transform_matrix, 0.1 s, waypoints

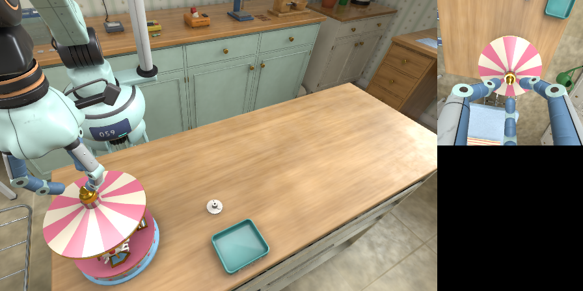R 559 -34 256, 0 0 -100, 95 -31 0, 36, tips 0 -26 146, 23 13 147, -22 13 147. Base. Camera 842 59 548, -62 33 -71, 45 89 3
matrix: 0.305 0.952 -0.001 0.559 0.952 -0.305 -0.004 -0.034 -0.004 0.001 -1.000 0.256; gripper: 0.036; thumb: 0.000 -0.026 0.146; index: 0.023 0.013 0.147; middle: -0.022 0.013 0.147
base: 0.000 0.000 0.000

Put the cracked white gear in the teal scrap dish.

matrix: 0.305 0.952 -0.001 0.559 0.952 -0.305 -0.004 -0.034 -0.004 0.000 -1.000 0.255; gripper: 0.014; thumb: 0.000 0.004 0.133; index: 0.020 0.011 0.147; middle: -0.019 0.011 0.147
